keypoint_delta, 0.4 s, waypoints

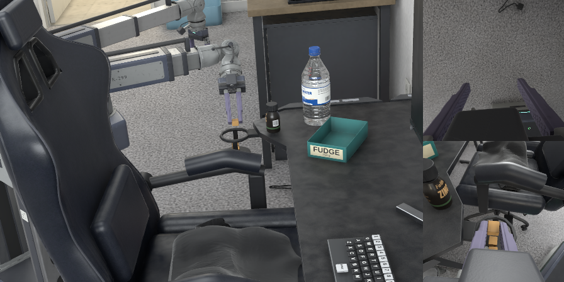R -14 852 1915, 0 62 -78, -100 0 0, 20. L -135 941 2721, 0 100 0, 68 0 -73, 80. Camera 1633, -4 43 90, 100 10 0

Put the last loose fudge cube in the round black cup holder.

R496501498494502501503502502 L500500500
